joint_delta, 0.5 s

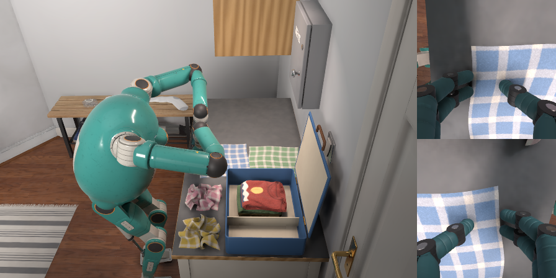R joints 99 40 -81 122 79 -83 -74, 343 -19 17, 0 1 -100, -100 4 0, 33, tips 0 -25 145, 12 25 147, -12 24 147. L joints 95 61 -81 132 -101 80 89, 351 134 17, 0 1 -100, 100 -6 0, 33, tips 0 25 145, 12 -25 146, -12 -25 146. Torso joints 422. Base. Camera 321 -1368 1187, 3 80 -59, 100 -7 -4

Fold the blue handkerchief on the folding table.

R500504501487503503484482t500509500i500491500m500490500 L501498502485503499488485t500493500i500509500m500506500 B500500500
